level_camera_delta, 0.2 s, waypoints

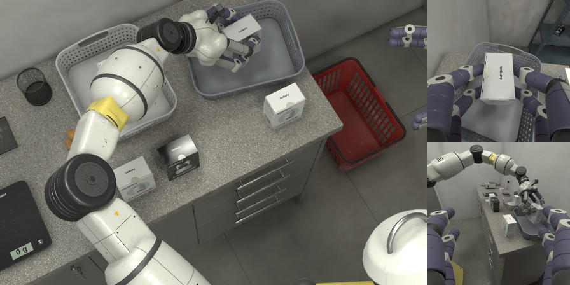R 475 1471 761, -97 18 -15, -17 -7 98, 202, tips 29 -117 235, 29 116 235, -29 116 235, -29 -116 235. L 54 1632 977, 63 67 40, 55 -2 -84, 54, tips 29 39 234, 29 -41 234, -29 -41 234, -29 38 234. Camera 1778, -1 93 37, 100 1 0

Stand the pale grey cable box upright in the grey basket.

R500500500500500500500 L499541502502498501485t500493498i500511497m500510498r500490497
